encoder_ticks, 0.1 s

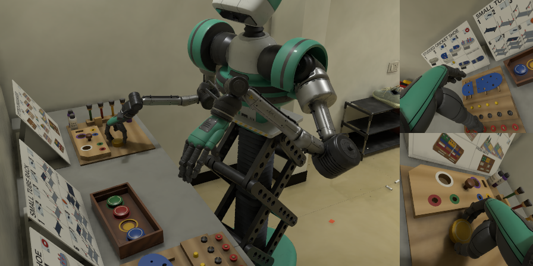R joints -20 16 29 115 -2 -72 44, 311 -515 35, -2 -2 -100, 50 -87 1, 49, tips 14 10 124, 24 74 126, 6 75 126, -10 43 56, -22 42 51. L joints 37 49 -18 128 45 -100 39, 456 229 314, 0 0 -100, -100 0 0, 96, tips 15 12 123, 21 -106 124, 4 -106 125, -13 -107 122, -28 -104 102. Torso joints 307. Base. Camera 995 864 844, -57 -68 -46, -76 65 -1
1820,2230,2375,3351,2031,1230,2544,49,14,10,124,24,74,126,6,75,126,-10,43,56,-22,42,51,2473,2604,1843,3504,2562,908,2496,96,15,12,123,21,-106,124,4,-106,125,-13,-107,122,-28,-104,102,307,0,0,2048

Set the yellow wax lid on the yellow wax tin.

1821,2230,2375,3351,2031,1230,2544,55,14,8,124,24,78,126,6,78,126,-10,44,56,-21,42,51,2473,2604,1843,3504,2562,908,2496,96,15,12,123,21,-106,124,4,-106,125,-13,-107,122,-28,-104,102,307,0,0,2048
